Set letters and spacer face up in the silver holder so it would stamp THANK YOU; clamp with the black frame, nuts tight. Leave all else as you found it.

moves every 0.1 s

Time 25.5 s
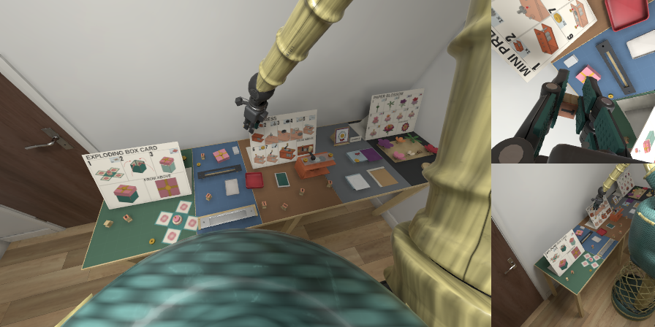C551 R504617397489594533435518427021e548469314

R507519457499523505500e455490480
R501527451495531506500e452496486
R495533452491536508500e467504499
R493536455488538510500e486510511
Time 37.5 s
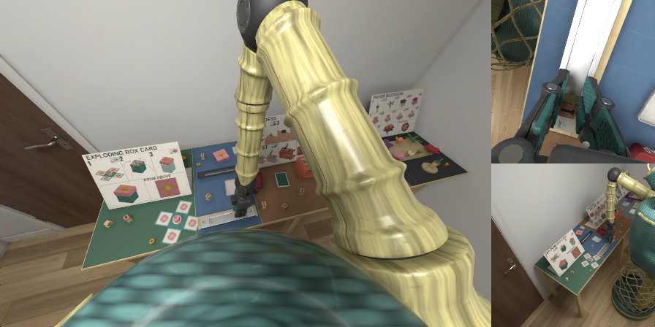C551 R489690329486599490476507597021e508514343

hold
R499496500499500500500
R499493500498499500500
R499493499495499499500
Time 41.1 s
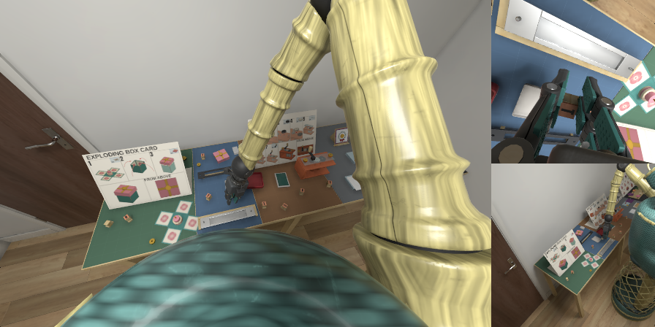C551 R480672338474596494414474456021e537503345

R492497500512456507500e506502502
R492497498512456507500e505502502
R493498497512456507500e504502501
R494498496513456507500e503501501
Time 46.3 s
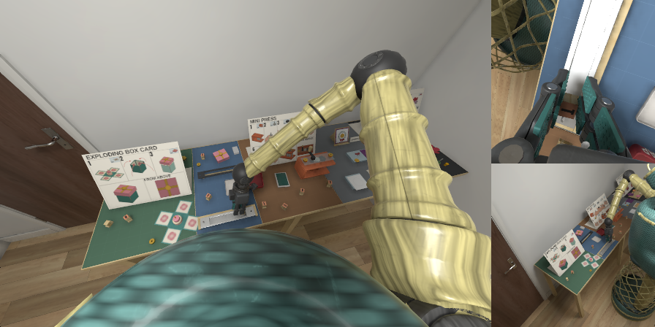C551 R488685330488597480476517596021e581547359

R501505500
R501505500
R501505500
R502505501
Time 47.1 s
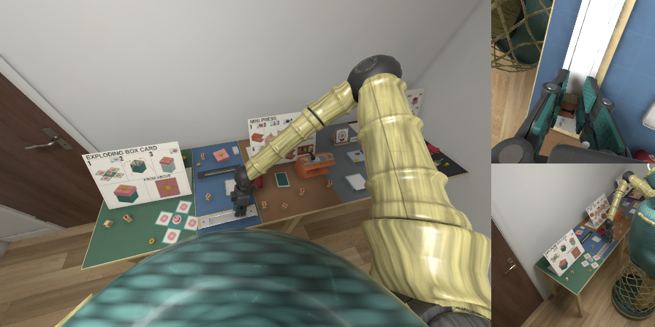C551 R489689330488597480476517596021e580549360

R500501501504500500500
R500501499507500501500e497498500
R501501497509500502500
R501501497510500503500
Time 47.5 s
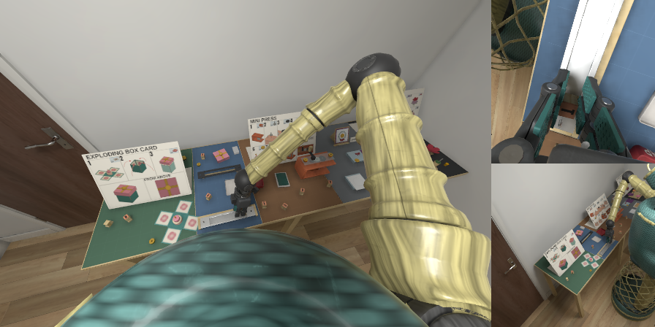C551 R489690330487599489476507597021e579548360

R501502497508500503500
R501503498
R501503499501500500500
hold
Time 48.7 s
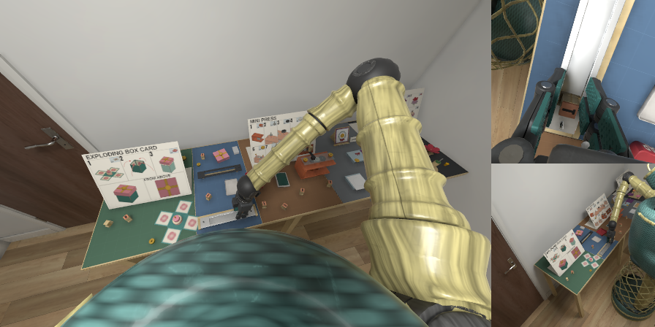C551 R490691329484599496476500597030e581551360

R499494500
R499487500
R496481505502500501500
R491478512504499502500
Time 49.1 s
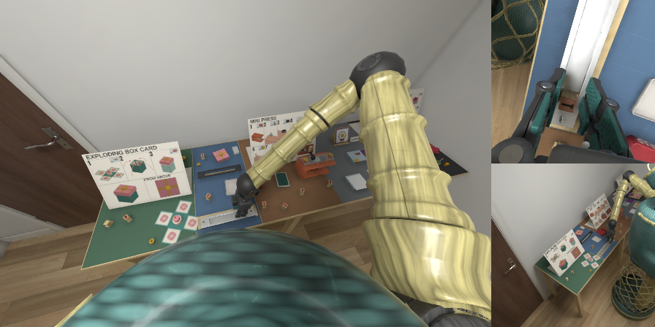C551 R489686330484599498476498597030e581546359

R482482525507497503500
R472488538511496503500e488493502
R464494548512496503500e479500504
R461497554512497502503e474502505
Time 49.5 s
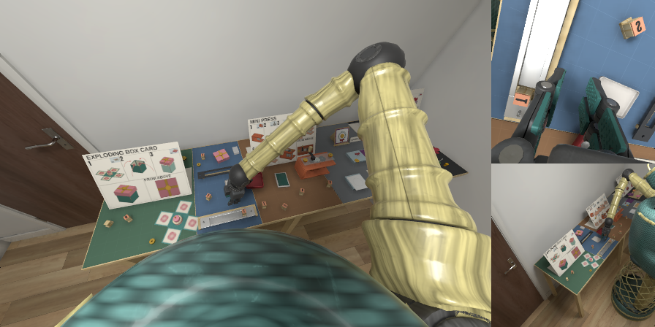C551 R478681345479597510471484594030e576542359

R461499555511498501500
R460500557509499500506
R461501557506500499500e463503504
R462501557504502499500e466507504
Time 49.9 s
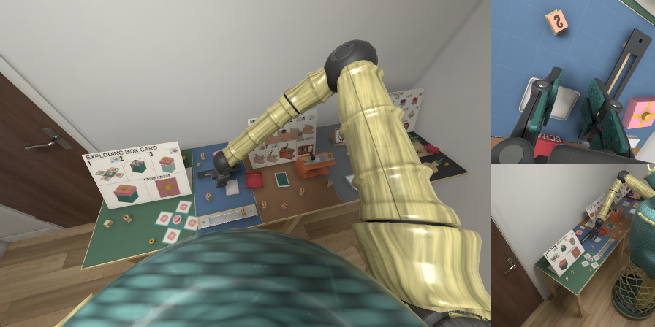C551 R462681370480596522469473591036e560542362

R462501557501504500503e466509503
R461501557498504501500e470515503
R461500556495505503500e480528505
R462498557493506505500e490538506
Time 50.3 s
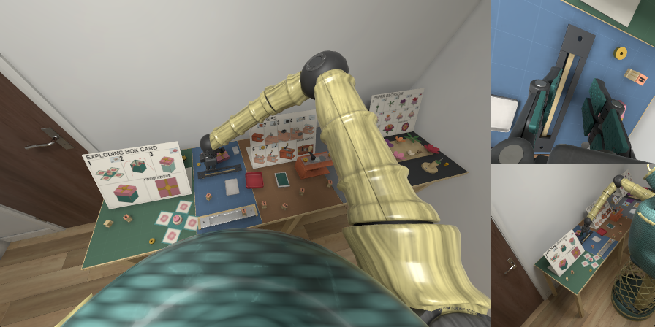C551 R445681395480596519475476594039e548550363

R463497556490507508500e495549506
R464497553488507511500e497556504
R469498547487507512500
R474500538488506512500
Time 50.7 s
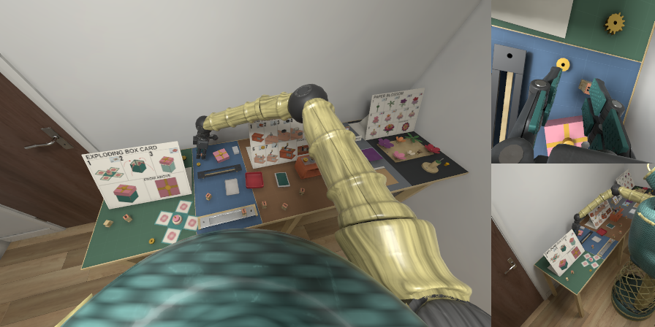C551 R430679417469595504486491599039e545572365

R482503527491505510500
R490507516494504507500
R495506508497502505500
hold
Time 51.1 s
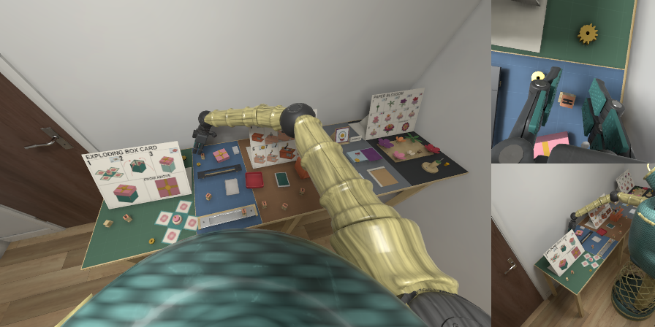C551 R424681425458591496492501600039e541585364

hold
hold
R499500499
hold
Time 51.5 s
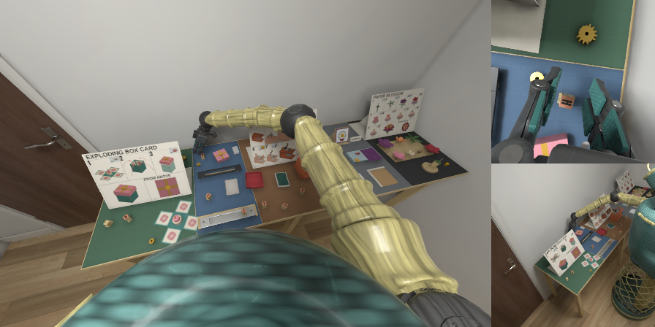C551 R424681426458591497492500600039e542585364

R499505499500499500500
R499510499500498500497e498511498
R499515499e496514498
R500517500500499499500e496513497
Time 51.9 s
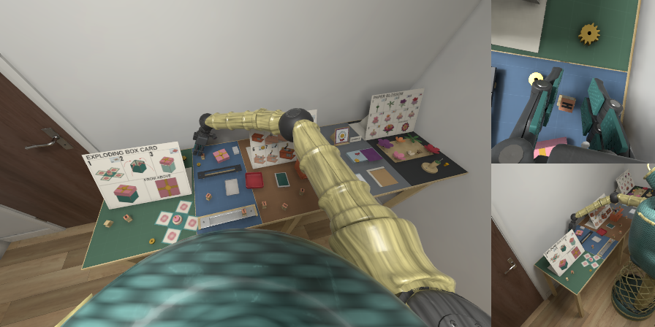C551 R424686425458591496490500600036e540590364

R501516500e495511498
R501513500
R500511500
R500510500
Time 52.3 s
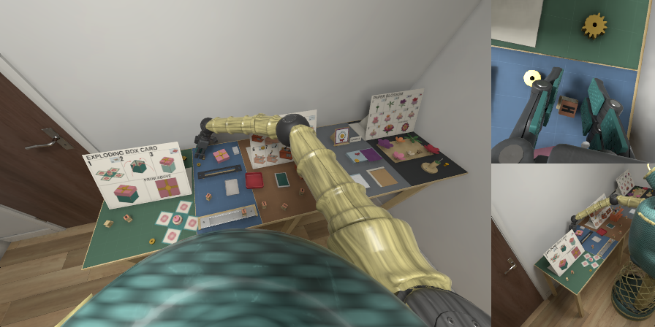C551 R424692425459591495490501599036e539594363

hold
R499501499
hold
R500500499
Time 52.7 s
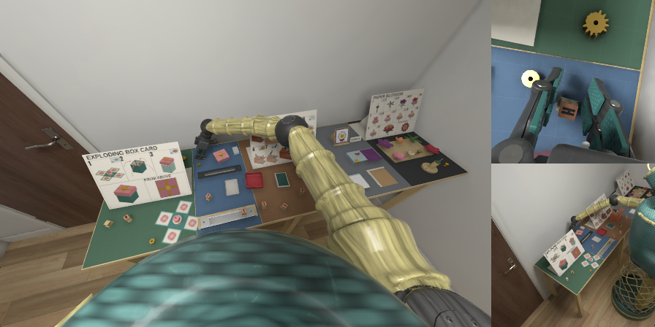C551 R424693425459591495490500599036e538595363

R500500500500500500480
hold
hold
hold
hold
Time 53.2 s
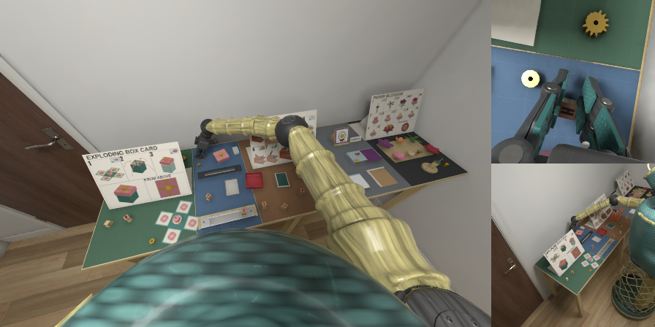C551 R424693425459591495490500599021e538595363

hold
R500493500
R502485499501499500500
R509478495503496498500
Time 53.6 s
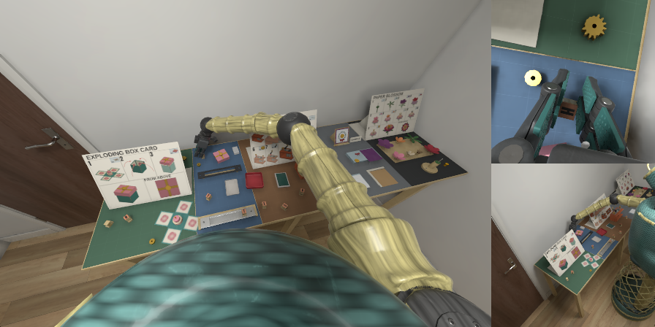C551 R425689425459591496489499599021e539592363

R518476490505492496500
R530475482508486492500e529464505
R540477474511482489500
R546479465513481488500
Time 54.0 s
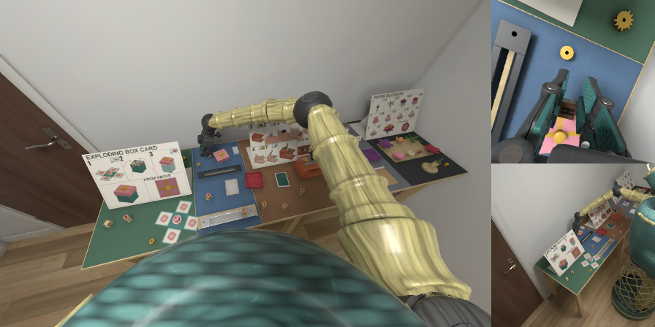C551 R439679416470595503467487594021e551575365

R546483458514482487500e527438497
R544487452514486489500e522441494
R540491448513490491500e516447492
R535495444509494495500e514456491
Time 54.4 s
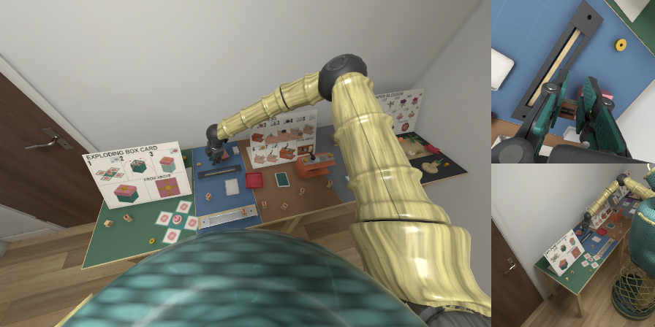C551 R456674394482596519448474581021e561550363

R531497441504499498500e517469492
R529499440498503502500e526486494
R527500439493505504500e534496495
R526501438488507506500e540506495
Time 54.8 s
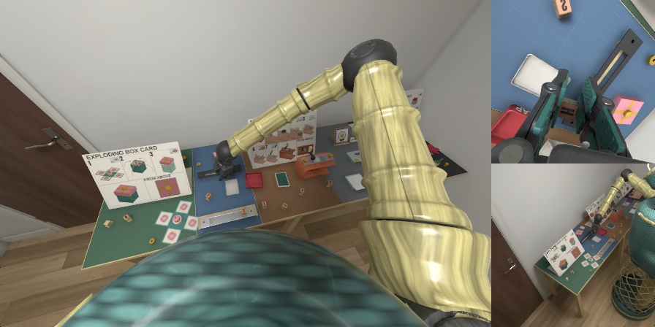C551 R467673372479596518452474584021e572541360

R525502437483509507500e545513494
R525504437479511508500e548519493
R525505438476512508500e549524491
R523508444476511506500e545527491
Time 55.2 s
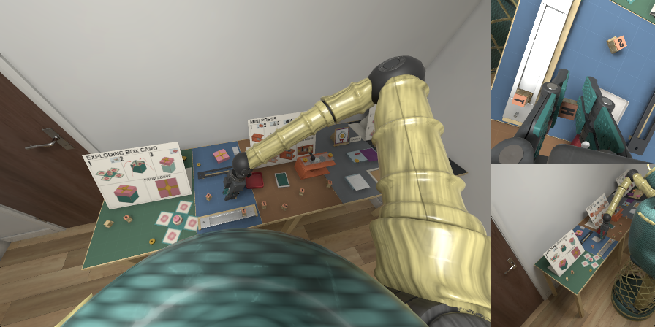C551 R479675341468594492470498595021e592549357

R519513452477509505500e538533491
R512519468483506503500e525532495
R506522483490503502500
R503520493
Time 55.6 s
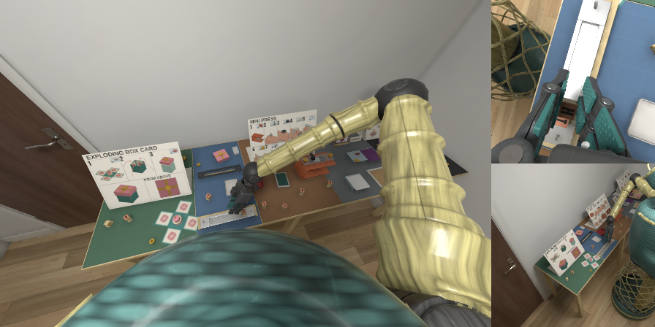C551 R483683329463589475477517596021e603561354

R501516498
R500508500
hold
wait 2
R500501500
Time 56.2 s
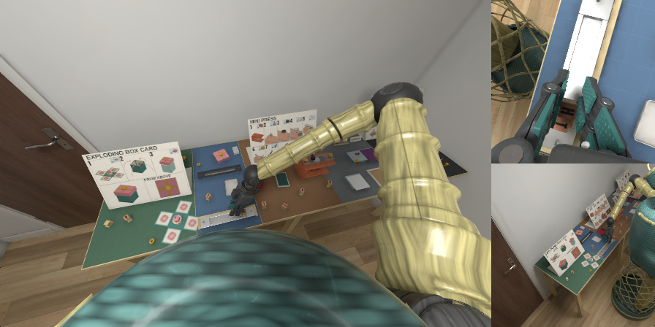C551 R484686329463589475477517596021e602563355

R501503500500500499500
R502504500501500499500
R502504500501500499500
R501504500
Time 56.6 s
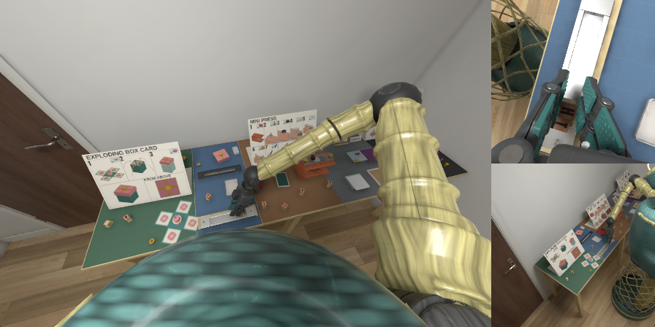C551 R484687329463590476477517596021e601564355

R500504500
R500503501501500500500
R500502501503500500500e502501500
R500501499506500501500
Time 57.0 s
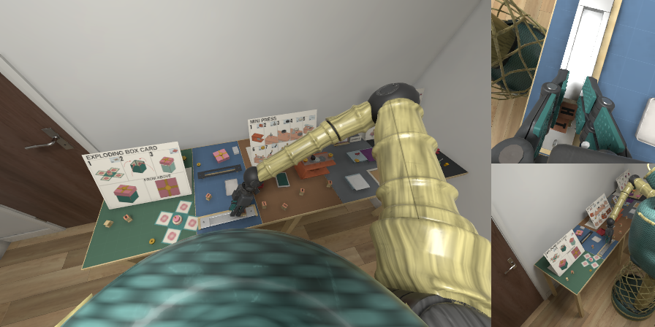C551 R484689330464590477477515596021e601564355

R501501497508500502500
R501501496509500503500
R501501496509500503500
R501502498506500502500
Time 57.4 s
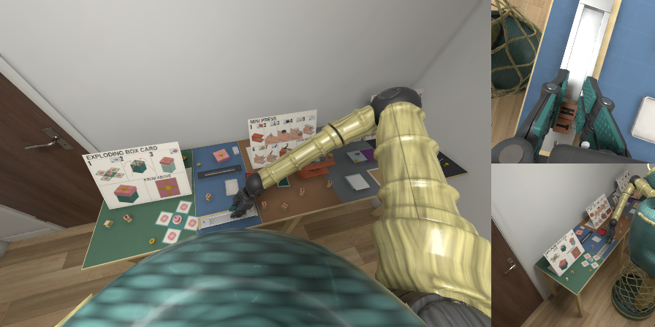C551 R485689328461591489477501597021e604567354

R501503499
R501503500
hold
R500501500
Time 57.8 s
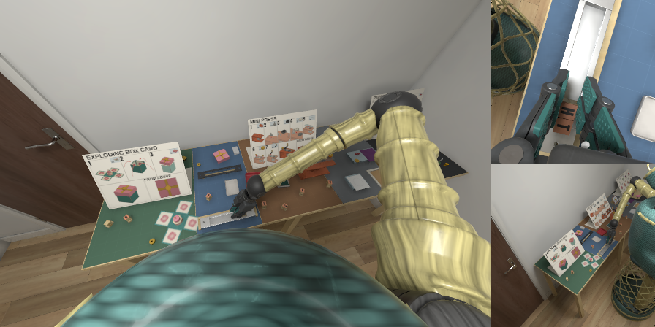C551 R485690328460591491477500597021e606569353

hold
hold
hold
R500500499501500499510
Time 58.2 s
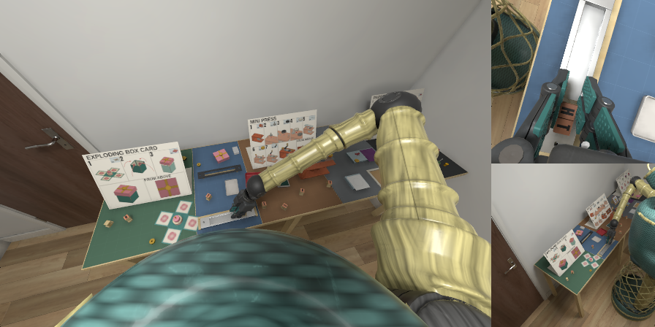C551 R485690328460591491477500597021e605569353

R500500499501500500509
R500500500500500500500
hold
R500496500
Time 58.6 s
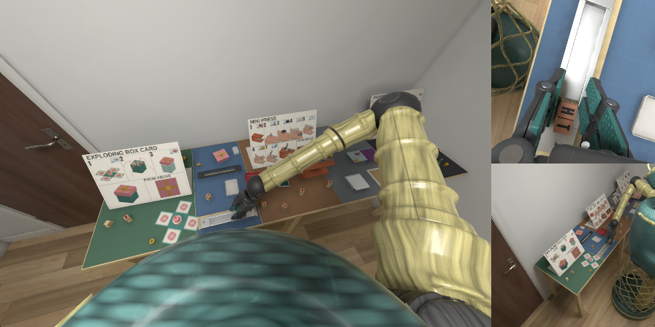C551 R485690328460591491477499597030e605569353

R500490500
R502485501499504499500
R507483504497510496500
R517483510496517493500
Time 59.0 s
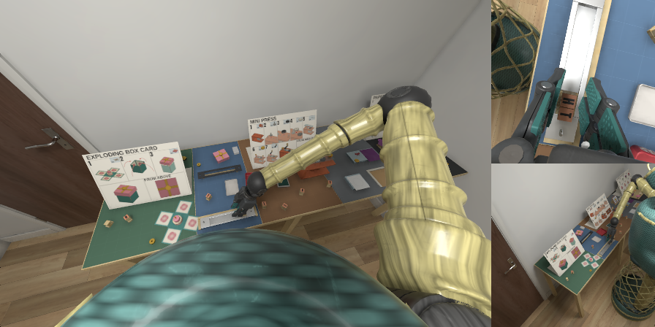C551 R488684329463593493487503599030e607565352

R530485517496525491500
R542489523497532489500e535493481
R552491527498537489500e541497475
R556493528500539490500e545498472
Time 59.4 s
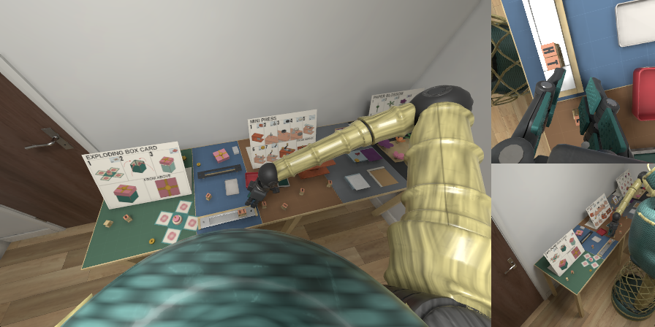C551 R507678340476597504537505593030e622560344

R557494527501540492500
R557495525502540494503
R558496522503541496500e544506463
R558496519504541498500e545510459
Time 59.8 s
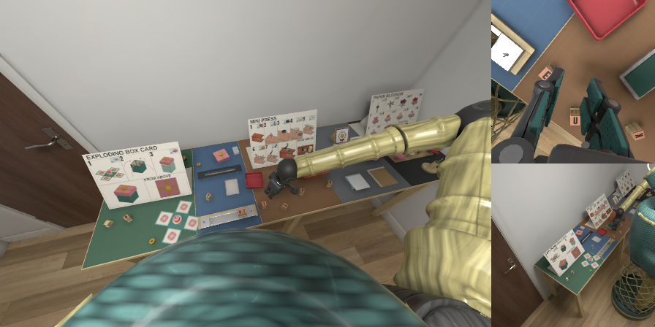C551 R533677350490598517584499555033e641561329

R557496516504541501500e544510455
R555496514504541503504e542512452
R554497512504541504500e537513452
R554497510503541505500e534511451
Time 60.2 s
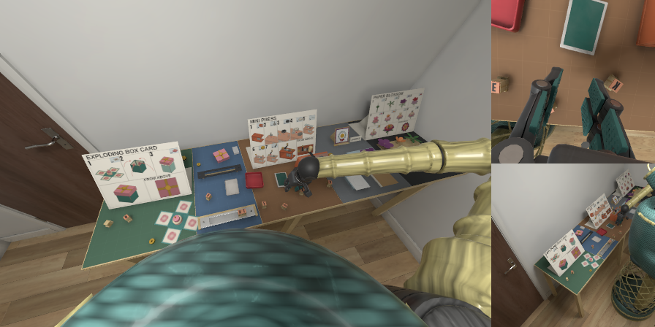C551 R557675355498597526600503496037e659566308

R554498509503541506500e532510450
R553498509502540507500e526511452
R552498509501540507503
R551500509500540505500
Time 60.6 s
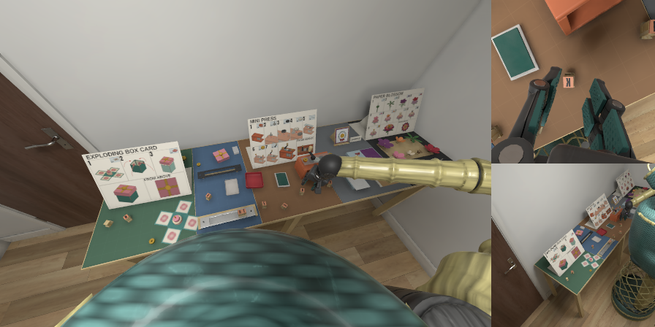C551 R581674359504596527578514439040e671570287

R551500510498540504500
R551502512496540502500
R551504514494540499500
R548506516493539495500e497502510
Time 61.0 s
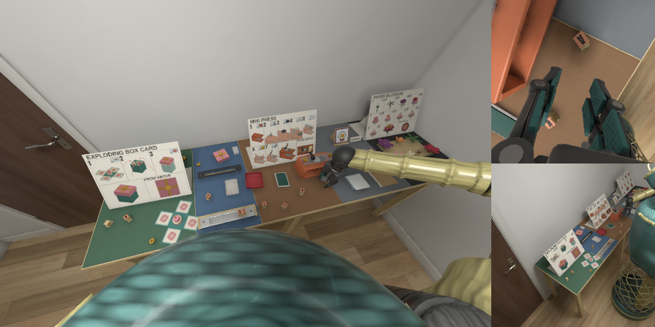C551 R603675364516598514529509405040e674571279

R544507517492537492500
R537509515492533491500
R529510513494528490500
R518510510497521491500
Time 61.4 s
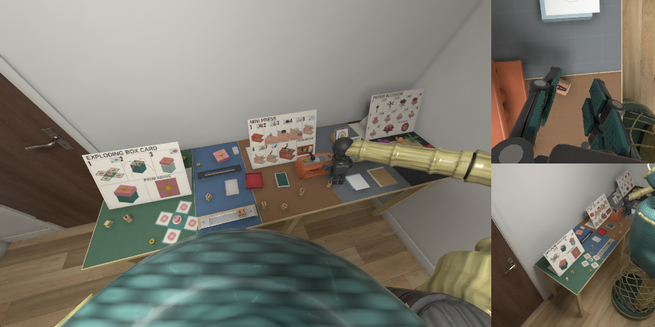C551 R619680370530595494482499402040e670571288

R508509506499514494500
R502506503500508496500
hold
R499500500
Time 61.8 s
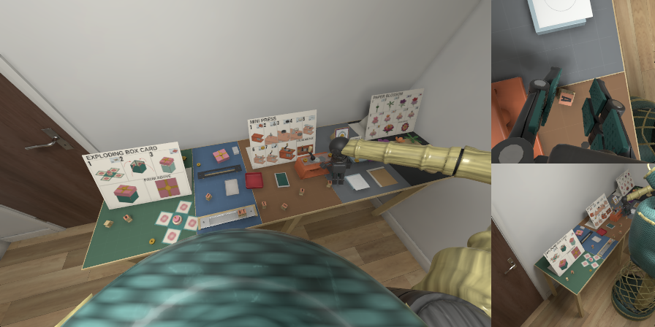C551 R620682371533594490472500404040e668572293

hold
R499499500500500500500
R500502500500500500497
R501508500500498500500
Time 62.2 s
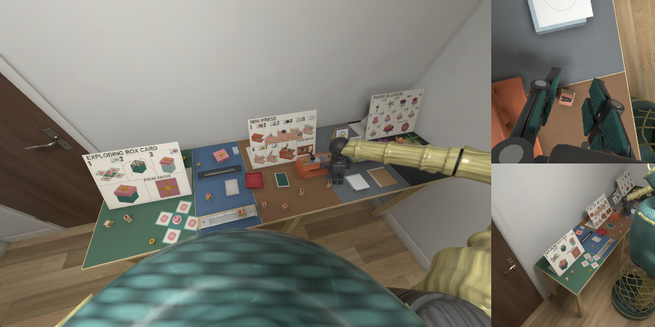C551 R620683371533594490472500404039e667572294

R501513500500497500500
R500515501e498508503
R499516501501498500500
R499515499
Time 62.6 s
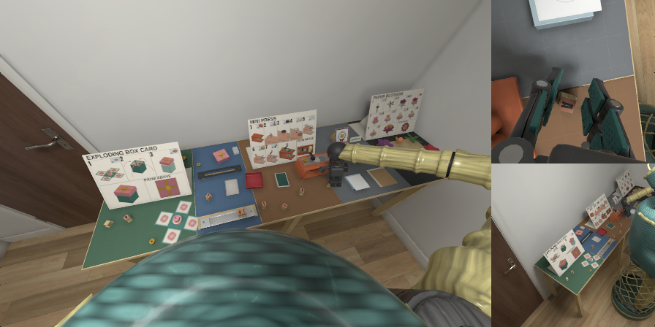C551 R621690371533594492476500403037e667575295

R500512499500500500500
R500510500
R499506500
R499502500
